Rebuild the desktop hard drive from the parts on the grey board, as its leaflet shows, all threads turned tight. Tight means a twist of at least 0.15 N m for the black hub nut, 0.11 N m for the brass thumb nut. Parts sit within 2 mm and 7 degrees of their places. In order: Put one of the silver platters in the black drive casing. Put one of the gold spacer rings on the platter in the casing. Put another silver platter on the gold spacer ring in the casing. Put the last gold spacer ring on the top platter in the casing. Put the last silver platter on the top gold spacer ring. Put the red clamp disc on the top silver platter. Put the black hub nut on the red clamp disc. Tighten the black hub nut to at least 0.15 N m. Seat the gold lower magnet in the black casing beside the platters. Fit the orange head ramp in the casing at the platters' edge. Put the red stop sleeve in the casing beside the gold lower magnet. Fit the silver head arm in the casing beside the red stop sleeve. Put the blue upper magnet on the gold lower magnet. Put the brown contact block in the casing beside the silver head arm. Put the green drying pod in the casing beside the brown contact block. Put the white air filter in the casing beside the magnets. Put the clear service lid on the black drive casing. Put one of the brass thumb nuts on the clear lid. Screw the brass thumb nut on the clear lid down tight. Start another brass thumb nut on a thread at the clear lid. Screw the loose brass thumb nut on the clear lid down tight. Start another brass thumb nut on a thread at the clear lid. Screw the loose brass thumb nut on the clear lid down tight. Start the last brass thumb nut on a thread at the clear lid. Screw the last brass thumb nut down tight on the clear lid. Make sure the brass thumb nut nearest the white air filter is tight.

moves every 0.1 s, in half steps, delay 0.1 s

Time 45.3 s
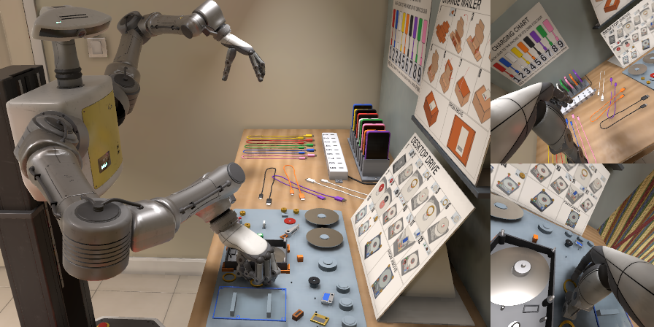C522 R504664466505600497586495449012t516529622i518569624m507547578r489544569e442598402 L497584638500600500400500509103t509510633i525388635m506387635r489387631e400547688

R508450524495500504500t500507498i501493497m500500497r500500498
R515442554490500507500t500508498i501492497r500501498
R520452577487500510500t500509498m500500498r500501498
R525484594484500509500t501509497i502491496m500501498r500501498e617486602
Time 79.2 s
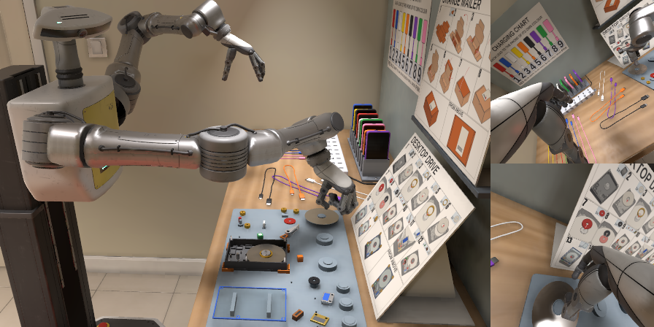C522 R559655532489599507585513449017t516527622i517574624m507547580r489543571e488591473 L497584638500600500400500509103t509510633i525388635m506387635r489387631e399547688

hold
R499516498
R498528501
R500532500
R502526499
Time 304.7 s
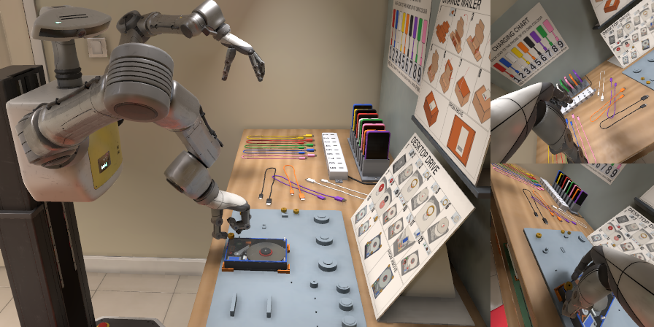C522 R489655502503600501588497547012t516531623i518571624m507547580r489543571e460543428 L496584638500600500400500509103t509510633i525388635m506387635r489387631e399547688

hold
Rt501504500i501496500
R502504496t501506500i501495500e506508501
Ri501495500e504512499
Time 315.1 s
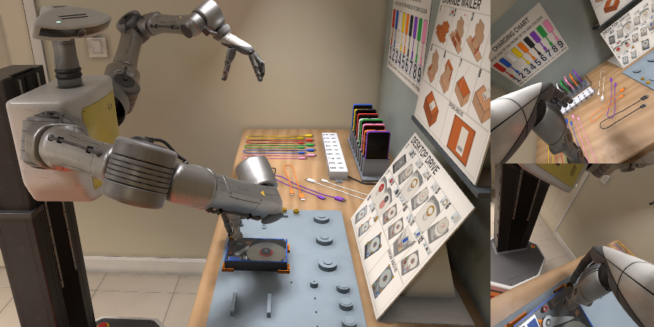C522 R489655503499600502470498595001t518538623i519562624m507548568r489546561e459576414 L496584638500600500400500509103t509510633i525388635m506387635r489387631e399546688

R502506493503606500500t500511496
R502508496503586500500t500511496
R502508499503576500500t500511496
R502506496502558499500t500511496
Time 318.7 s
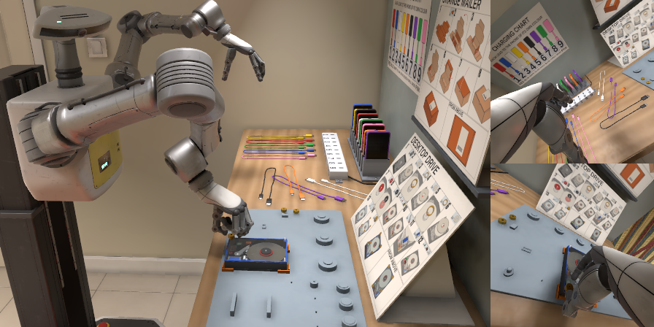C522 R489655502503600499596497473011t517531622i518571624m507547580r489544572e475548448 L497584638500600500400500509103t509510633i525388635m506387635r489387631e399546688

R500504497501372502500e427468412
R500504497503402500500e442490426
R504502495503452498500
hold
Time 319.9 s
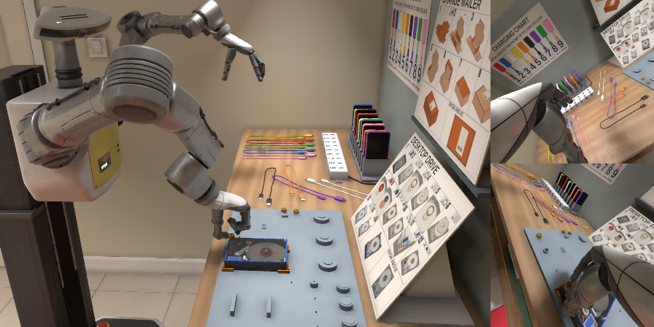C522 R489655502503600501588497548008t517533622i518568624m507547580r489544572e459544427 L497584638500600500400500509103t509510633i525388635m506387635r489387631e399547688

Rt501504500i501495500
Rt501504501i501495500
Rt500504501i500495500
Rt500501500i500498499
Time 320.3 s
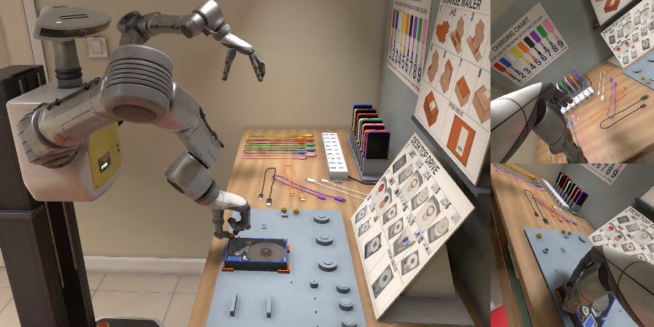C522 R489655502503600502588497548001t517537622i519563624m507547580r489544572e459544427 L496584638500600500400500509103t509510633i525388635m506387635r489387631e399547688

Rt500504498i500495497m500500498r500500498
Ri501495497m500500497r500500497
R502506499500530500500t501506498i501494498m500500496r500500497e520530503
R500506497500576500500t501507498i501493498m500500497r500500497
R499506498500610500500t501509498m500500497r500500497e579558566
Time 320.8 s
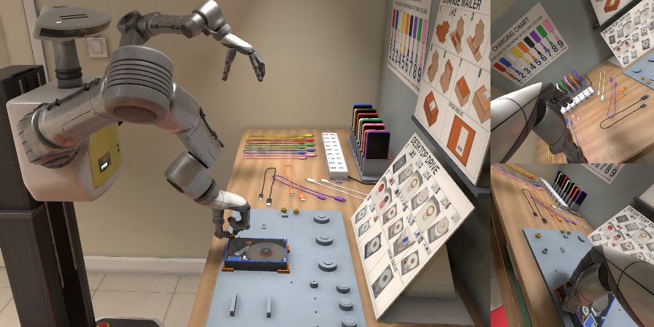C522 R489655502503600501591496542001t517537622i519561623m507547577r489544569e460546427 L496584639500600500400500509103t509510633i525388635m506387635r489387631e399547688

R500506500500622500500t501509497i501492497m500500497r500500497
R501506502500626500500t501510496m500500497r500501497e588544624
R501506502497628500500t501511496i501492496m500500497r500501497e576538625
R501506502497626500500
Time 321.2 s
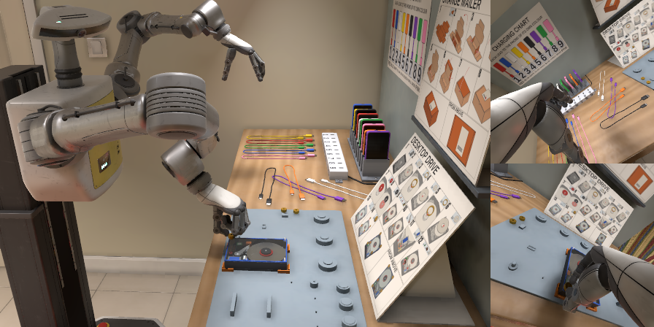C522 R489655502503600500596497473001t517537623i519561624m507547574r489544566e474556440 L496584639500600500400500509103t509510633i525388635m506387635r489387631e399547688

R501506502497626500500t502512496i502492496m500500497r500501497e544542585
R504506502498626501500e530516577
R506506501500628500500e520512557
R508506501499628498500t502512496m500501498r500501498
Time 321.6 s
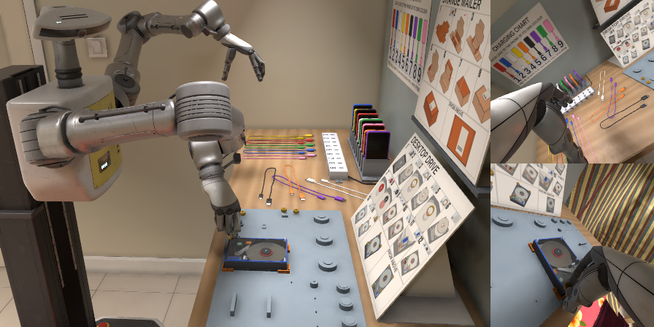C522 R488655502500600496529496404001t517537623i520560624m507547570r489545562e482563455 L496584638500600500400500509103t509510633i525388635m506387635r489387631e399547688

R509506498500628500500
R510506497500626500500
R510506497500626500500e494536465
R509508496500628500500e486530451
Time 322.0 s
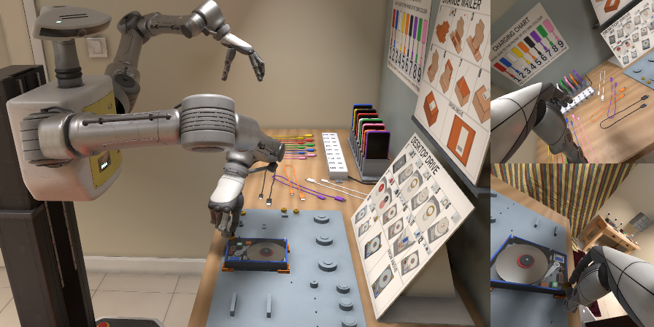C522 R488655503497600496444495418001t517537623i520561624m507548568r489546560e483571454 L496584639500600500400500509103t509510633i525388635m506387635r489387631e399547688

R508508494500628500500
R510508493499628498500e466534418
R508508491502626499500
R506506491502628499500
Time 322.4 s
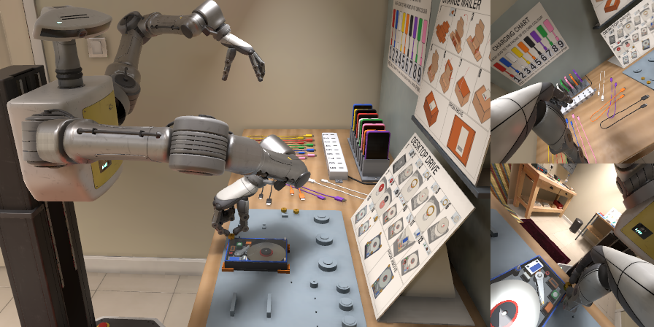C522 R488655504495600499402495482001t517538623i520561624m507548568r489546560e478577440 L496584639500600500400500509103t509510633i525388635m506387635r489387631e399547688

R506508491500628500500
R503508490500628500500t501511496i501490495
R503506490502628499500
R500508490502628499500
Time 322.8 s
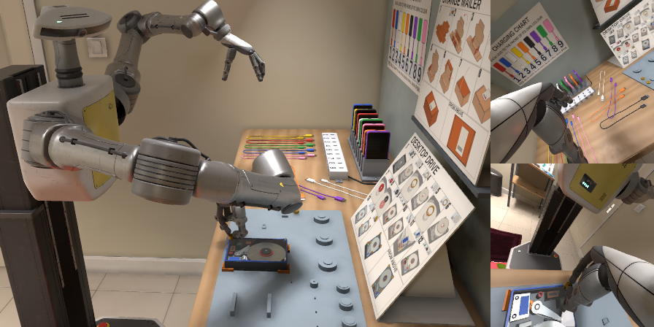C522 R489655503497600501424497565001t518538623i520561624m507548568r489546560e465579421 L497584639500600500400500509103t509510633i525388635m506387635r489387631e399546688

R501508492503628500500e433440450
R500506493503614500500e457416480
R498506494503590500500
R499508496503570500500t501511496
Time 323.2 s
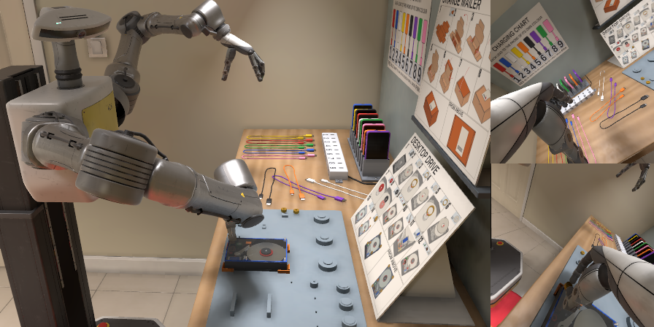C522 R490655503500600502511498599001t518538623i519562624m507548568r489546560e451569409 L496584638500600500400500509103t509510633i525388635m506387635r489387631e399547688

R497508500503560500500t501511496
R499506498502550499500t501511496e552348626
R499504496500530500500
hold
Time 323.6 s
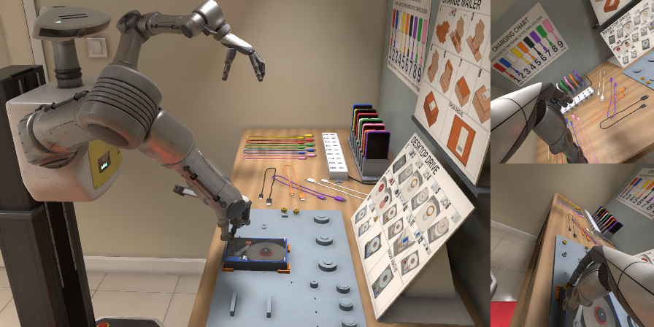C522 R489655502502600504553496585001t517537623i519561624m507548568r489546560e455547420 L497584638500600500400500509103t509510633i525388635m506387635r489387631e399546688

hold
hold
Rt500507498i501494497
R502504499500494500500t500501500i500498500
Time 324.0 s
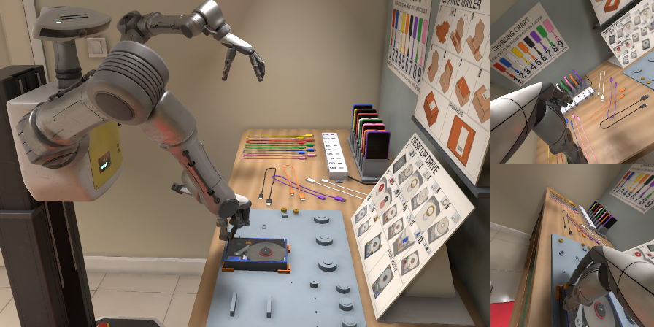C522 R489655502502600503557496582001t518538623i519562624m507548568r489546560e456542425 L496584638500600500400500509103t509510633i525388635m506387635r489387631e399547688

R501504502500472500500t500499500i500500499
R502504499498448501500t500498500i500501500e473608418
R507502492500434500500i500502500e476616428
R505500494501418502500t500498500i500502500e497602462
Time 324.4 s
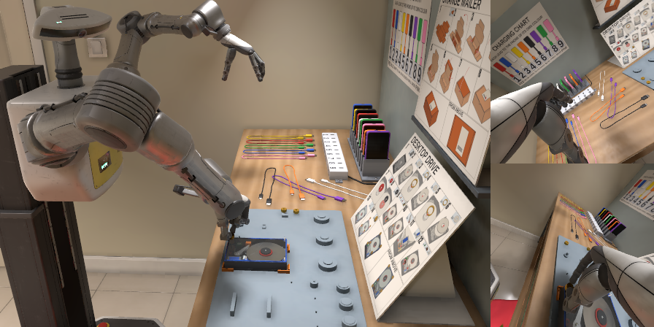C522 R489655503502600502542497591002t517537623i519562624m507548568r489546560e452555414 L496584639500600500400500509103t509510633i525388635m506387635r489387631e399547688

R504502499503400500500t499496500i499503500e527584502
R504502502503386500500t499494500i499507499m500499505r500498504
R504502502502382503500t499496499m500499506r500497507
R504502502501382502500i500504499m500500507r500497507
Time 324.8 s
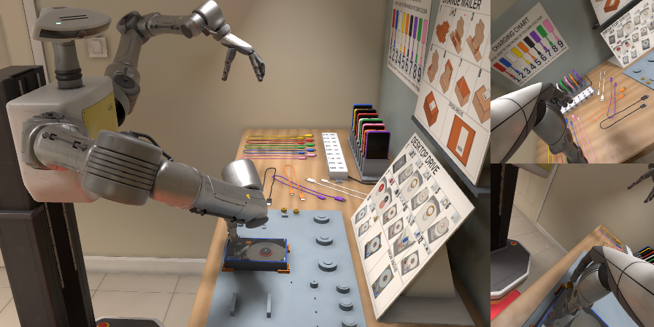C522 R489655502500600503476497597008t517533623i518567624m507548569r489546561e455573412 L496584638500600500400500509103t509510633i525388635m506387635r489387631e399547688

R501502502500382503500m500500507r500499506
R501502502498382501500i500499500m500500506r500500505
R501502502498382501500e574492605
R503502500497382500500e565478606
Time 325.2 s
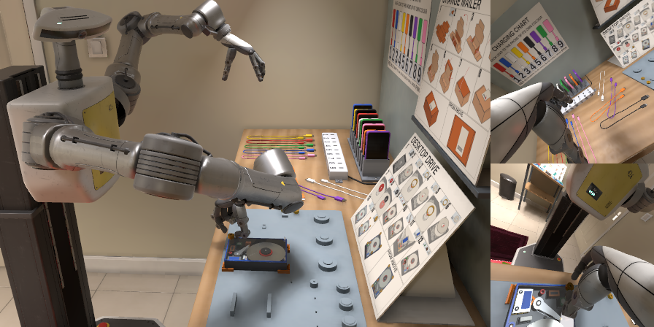C522 R489655503497600503418495557012t516531622i518571623m507547577r489543568e470578427 L497584638500600500400500509103t509510633i525388635m506387635r489387631e399547688

R502502499497382500500e555466606
R500502500497382500500
R499502498497382500500e534462592
R500500497497380500500
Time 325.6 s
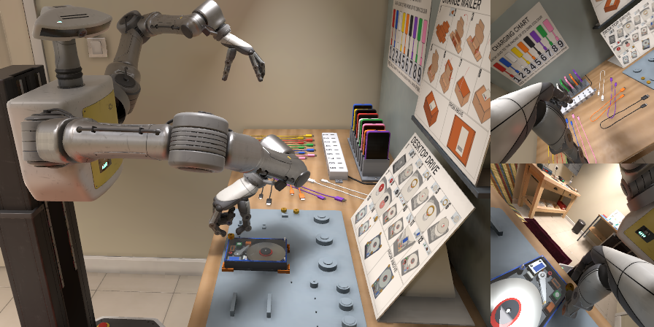C522 R488655503496600500405496468012t516531622i518570623m507547580r489543571e480574445 L497584639500600500400500509103t509510633i525388635m506387635r489387631e399546688

R502500496497382500500
R503502498497382500500
R500502497499382498500e505454546
R502502496499382498500
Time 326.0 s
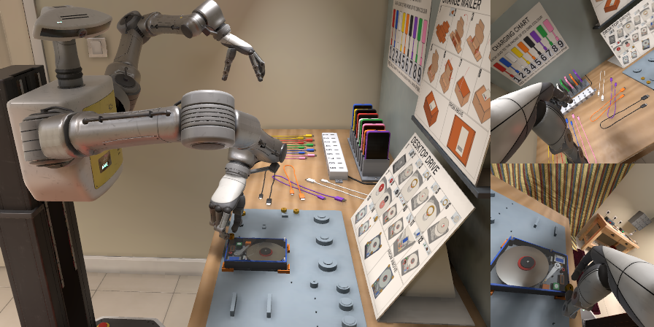C522 R488655502498600497461496408012t516531622i518570623m507547580r489543571e483567456 L496584639500600500400500509103t509510633i525388635m506387635r489387631e399547688

R502500496499382498500
R502500496499382498500e488448511
R502500496500382500500
R502502496500382500500e475462464
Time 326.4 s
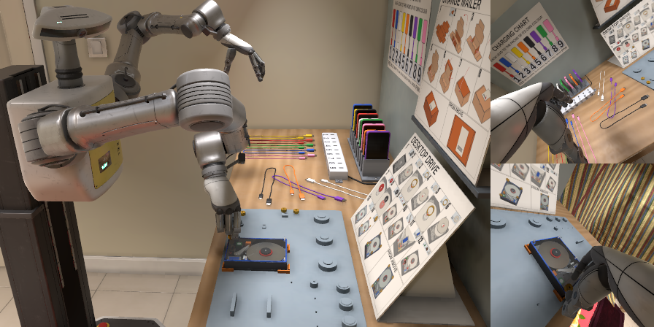C522 R488655502501600496532496405012t516531622i518570623m507547580r489543571e481557457 L496584639500600500400500509103t509510633i525388635m506387635r489387631e399547688

R505502496500382500500
R505502496502382499500
R503500498502382499500e442456423
R503502498503382500500
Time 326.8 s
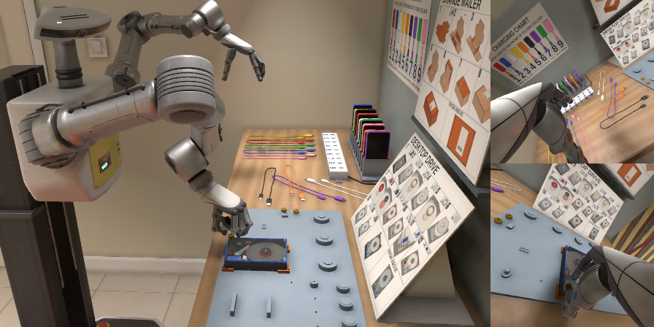C522 R489655502503600497591496460012t516531622i518570623m507547580r489543571e474550444 L496584638500600500400500509103t509510633i525388635m506387635r489387631e399547688

R503504498503382500500
R502502496503410500500e448482444
R502500496502454499500
hold
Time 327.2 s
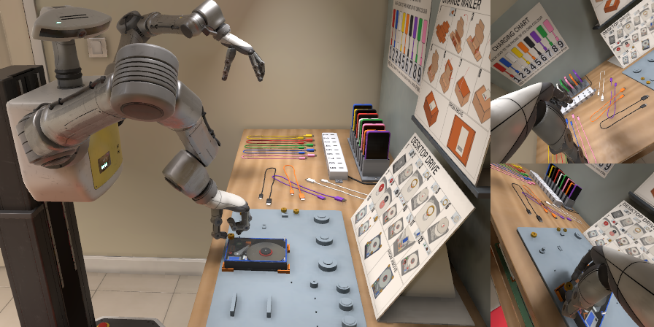C522 R489655502503600500590497544012t516531622i518570623m507547580r489543571e460544429 L496584638500600500400500509103t509510633i525388635m506387635r489387631e399547688

R502502499503498500500
hold
hold
R502504496t500503500i500497500
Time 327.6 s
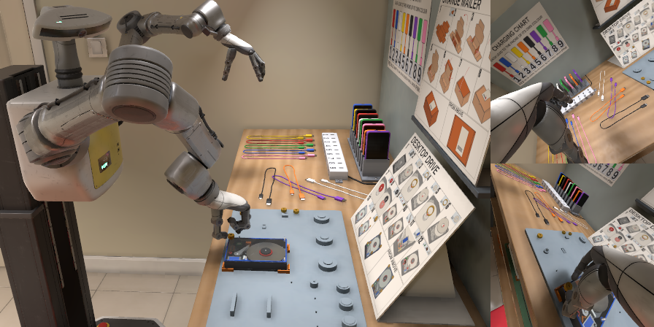C522 R489655502504600502587496549012t516531622i518570623m507547580r489543571e459544427 L497584639500600500400500509103t509510633i525388635m506387635r489387631e399546688

R503506498t501505500i501496500e507508502
R502506499500528500500i501495500e519534498
R502504499500574500500t501505500i501495500
R499504498500606500500t501504500i500495500e576554565
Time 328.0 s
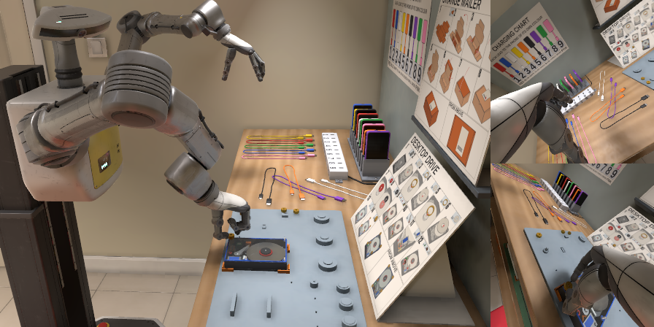C522 R489655502504600502588496548007t517534622i518568623m507547580r489543571e459547425 L496584638500600500400500509103t509510633i525388635m506387635r489387631e399546688

R500504500500616500500t501504500i500495500
R501504502497616500500t500499500i500495500e586544615
R501504502497616500500i501495500e576532621
R501504502497618500500t500503499i500498499
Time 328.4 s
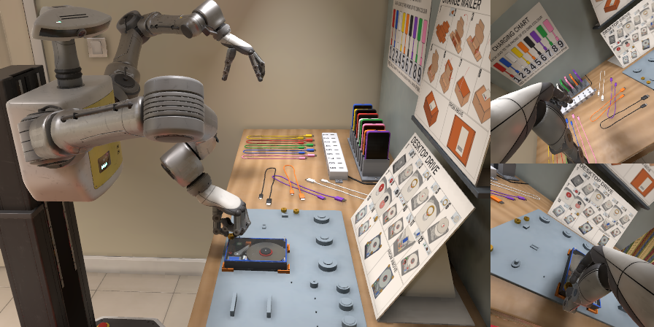C522 R489655502503600500595497468002t517536622i519562624m507547580r489543571e473558438 L496584639500600500400500509103t509510633i525388635m506387635r489387631e399547688

R500504500497618500500t501508498i501497498m500500498r500500498e547536590
R500506500498616501500t501508498m500500497r500500497e534518582
R503506500498616501500t501508498m500500496e524506569
R504504499498616501500t501508498i500496498m500500497r500500497e517508552
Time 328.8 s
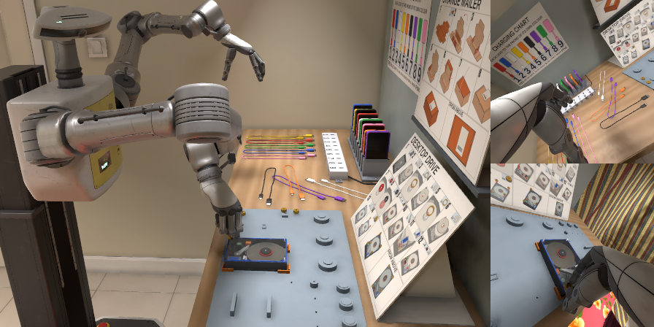C522 R488655502501600497541497409001t517536622i520561623m507547578r489543569e482563453 L497584639500600500400500509103t509510633i525388635m506387635r489387631e399547688

R506504498498618501500t501508498i500495498m500500497r500500497e511510532
R506506498500618500500t501509497i501494497m500500497r500500497
R506506498500618500500t501510497i501493497m500500497r500501497
R506506498500618500500t501510496i501492496m500500497r500501497
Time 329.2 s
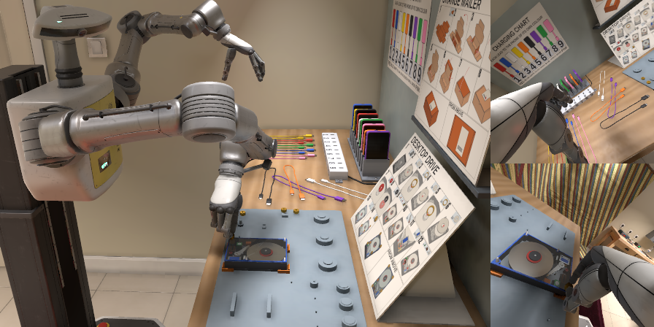C522 R488655503498600496461496408001t517537623i519561624m507547574r489543566e483566457 L497584639500600500400500509103t509510633i525388635m506387635r489387631e399546688

R508506497500618500500t501511496m500500497e489532456
R506506495500616500500t501511496i502491495m500500497r500501498e482522446
R506506495500616500500e473528430
R506506495500618500500t501511496m500501498r500501498e462530416
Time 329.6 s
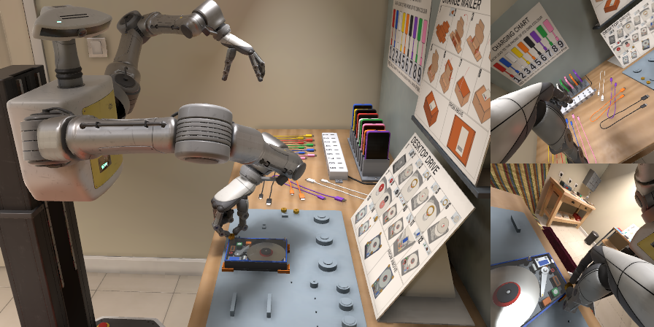C522 R488655503496600498410496457001t517537622i519562624m507547571r489544563e481573447 L496584638500600500400500509103t509510633i525388635m506387635r489387631e399546688

R505506494502618499500e454520415
R505506494502618499500
R505506494500618500500t501510497r500501499
R504504492501590502500
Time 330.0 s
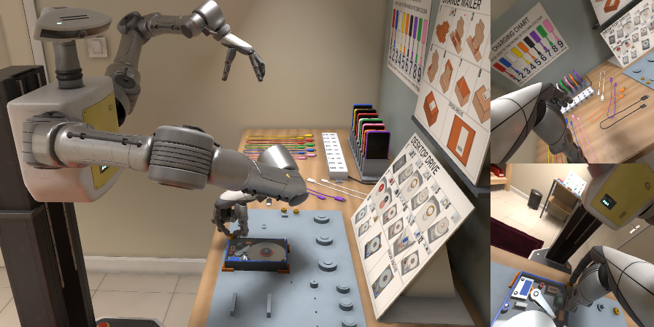C522 R489655503496600501407496536001t518538622i519562623m507548568r489545561e471577429 L496584638500600500400500509103t509510633i525388635m506387635r489387631e399547688

R502504493503544500500
hold
L505502496
R502504496500502500500
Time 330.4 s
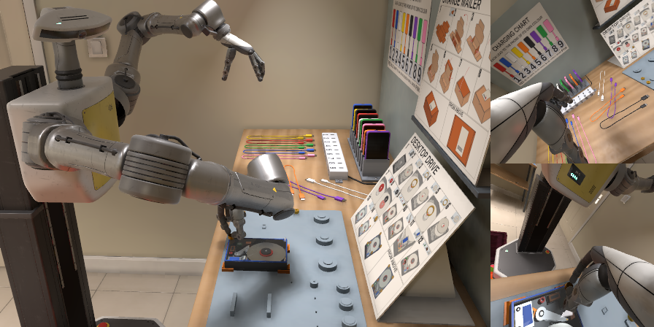C522 R489655503497600503436496577001t518538623i519562624m507548568r489546560e464577420 L496584639500600500400500509103t509510633i525388635m506387635r489387631e399547688

R502506496500532500500t502516493i503483491r500500501
R502506493500578500500t502519491i503480489
R502504493500582500500t503521491i504479489
R501504494503546500500t503521490i504479488
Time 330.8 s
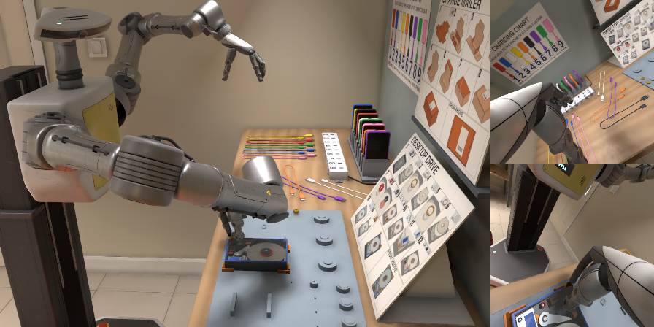C522 R489655503498600503448496585001t518538623i519562624m507548568r489546561e459576415 L497584638500600500400500509103t509510633i525388635m506387635r489387631e400547688

Rt503522490i503478487
Rt503523489i505478486
Rt503524488i505477485
R502506496499530498500t503524488r500500499
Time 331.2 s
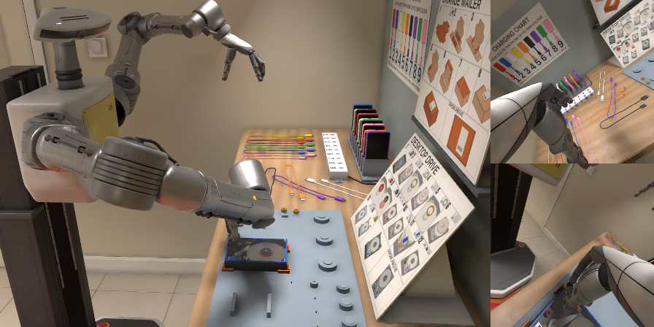C522 R489655503499600504475496597001t518538623i519562624m507548568r489546561e455575411 L497584638500600500400500509103t509510633i525388635m506387635r489387631e399547688

R502508493497578500500t503524488e476444491
R502506493500582500500t503524488
R501504494503546500500t503524489
Rt503524488
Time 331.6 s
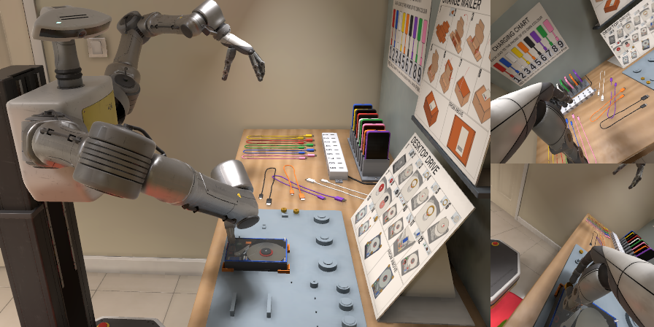C522 R489655503500600503513497599001t518538623i519562624m507548568r489546560e451568409 L496584639500600500400500509103t509510633i525388635m506387635r489387631e399547688

Rt503524488
Rt503523489i504478486
Rt501512496i502489495
R502504496t500499500i499500500
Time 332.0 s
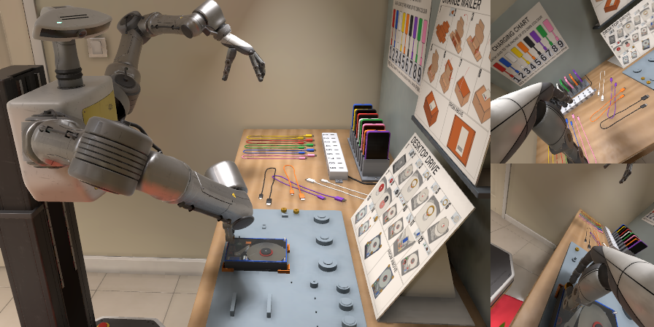C522 R489655503500600504519496598001t518538623i519562624m507548568r489546560e450567409 L497584638500600500400500509103t509510633i525388635m506387635r489387631e399547688

R502502496500472500500i500501500
R503502498498426501500i500501500
R504502499500392500500t499498500i500501500
R504502502501382502500t500498500i500502500
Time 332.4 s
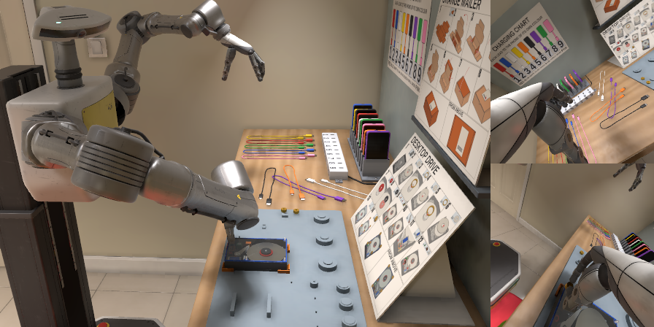C522 R489655502500600504506496600002t518538623i519563624m507548568r489546560e452571409 L496584638500600500400500509103t509510633i525388635m506387635r489387631e399547688

R503502500500382500500t499495500i499505499m500500501r500499501
R501500502498380501500t499494500i499507499m500499506r500498505e586504595
R501500502498380501500i499505500r500499506
R501502502498380501500t500498500m499500507r500499506
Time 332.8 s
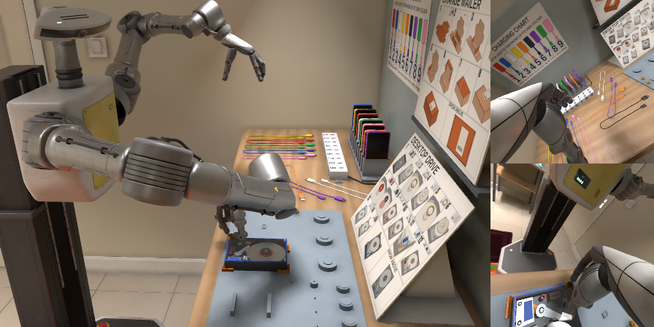C522 R489655502497600503423496564009t517533623i518568624m507548570r489545562e466578422 L497584638500600500400500509103t509510633i525388635m506387635r489387631e399547688

R500504500497380500500m499500506r500499506e566482611
R502502499497380500500m500500505r500499505
R502502499496380498500
R502504499497382500500m500500502
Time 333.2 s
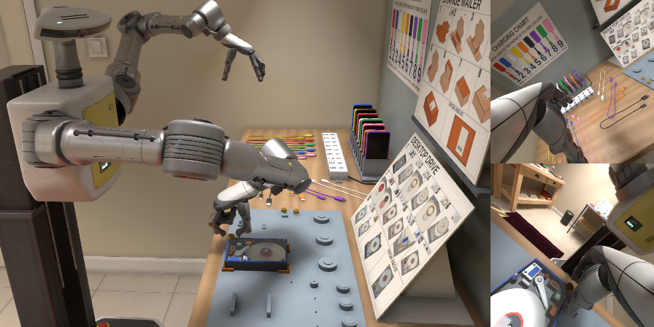C522 R488655503496600501401496486012t516531623i518571624m507547578r489544570e478576441 L497584638500600500400500509103t509510633i525388635m506387635r489387631e399547688

R500504497497410500500
R500504497497456500500
hold
R503504498497498500500
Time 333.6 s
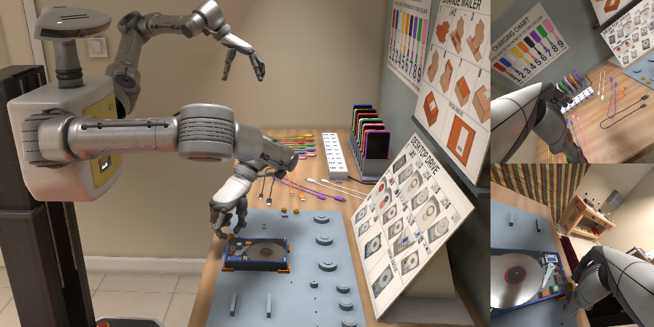C522 R488655503497600498427496431012t516531623i518571624m507547580r489544571e482572451 L496584639500600500400500509103t509510633i525388635m506387635r489387631e399547688

R503502498
Rt500501500i500499500
R502502499t501505500i500495500
R503504500t501506500i500494500
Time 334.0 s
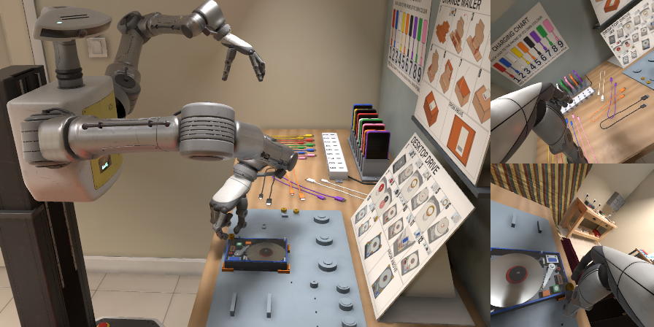C522 R488655503497600497428496431011t516531623i518571624m507547580r489544571e483572452 L497584638500600500400500509103t509510633i525388635m506387635r489387631e399547688

R503504500500530500500t501506500i501494500
R504504499500578500500t501506500i501494500e492518473
R505502496500582500500t501506500i501494500
R505502496503546500500t501506500i500497500
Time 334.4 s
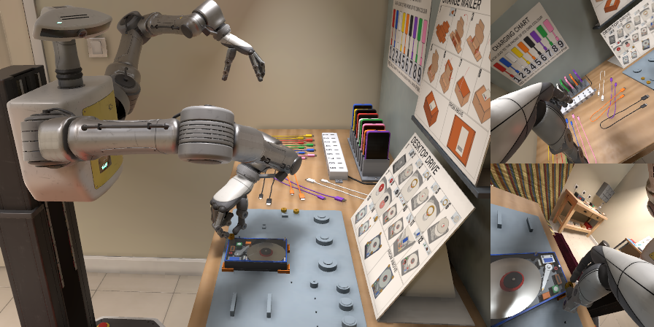C522 R488655503496600497414495450001t518538623i519564624m507547580r489544571e482574449 L497584639500600500400500509103t509510633i525388635m506387635r489387631e399547688

R503504498503514500500t501506498i501493497
Rt501506497i501493496m500500498r500500499
Rt501506497m500500497r500500498
R502504499500530500500t501507497r500500497
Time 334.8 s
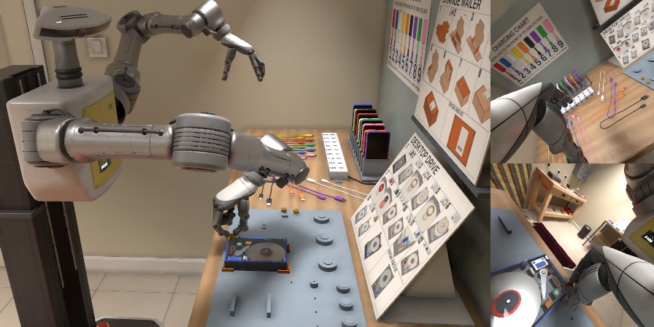C522 R489655503496600499405496468000t518539624i519564625m507547580r489544571e481575445 L496584638500600500400500509103t509510633i525388635m506387635r489387631e399546688

R503504498500576500500t501508497i501492497m500500498
R503504498500582500500
R504504495500546500500t501510496i501492496m500500498r500501498
Rt501511496i501490496m500500498
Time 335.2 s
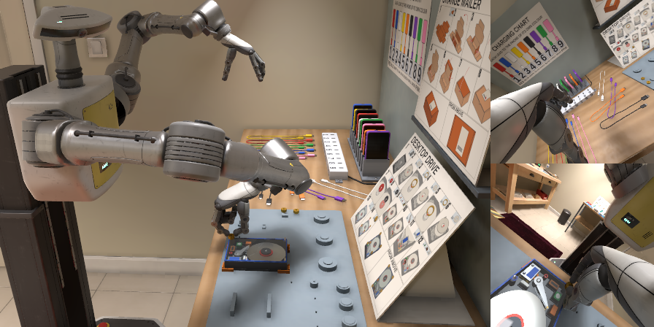C522 R489655503496600499400496506000t518539623i519563624m507547577r489544568e477577438 L497584638500600500400500509103t509510633i525388635m506387635r489387631e399547688

Rt501512495i502490495m500500498
Rt501513495i502489495m500500498r500500499
R503504498502532499500t501513495i502488494
R503504498502578499500t501514494r500500499e465498444
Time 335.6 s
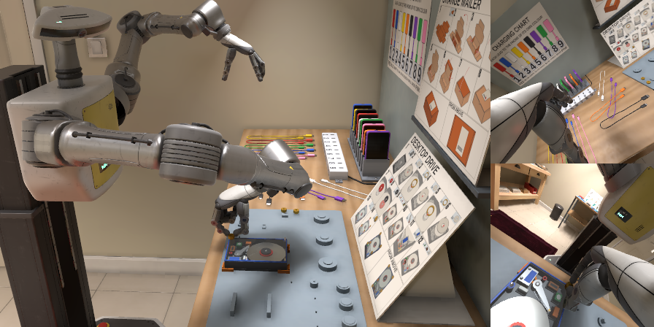C522 R489655503496600500401496511000t518539623i519563624m507547575r489545566e476578437 L497584639500600500400500509103t509510633i525388635m506387635r489387631e399547688

R502504496503582500500t502515494i503487493m500500499r500500499
R502504496501546502500t502516493i503486493
Rt502517493i503485492m500500499r500500499
Rt502517493m500500499
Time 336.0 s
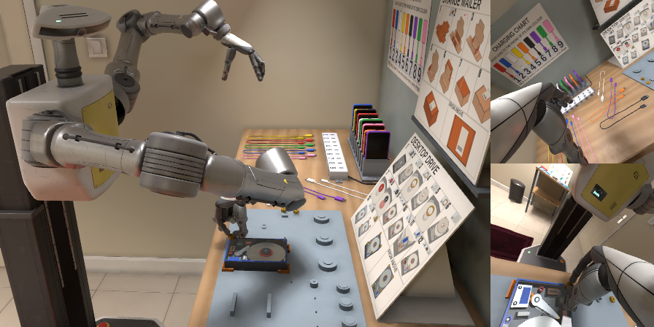C522 R489655503496600502415496552000t518539623i520563624m507547573r489545565e470578427 L496584638500600500400500509103t509510633i525388635m506387635r489387631e399546688

Rt502518492i502484491r500501499
R502504496502532499500t502519492i502483491m500501499r500501499
R502506496502578499500t502519491i502482490m500501499
R501504494500582500500t502520491m500500499r500500499
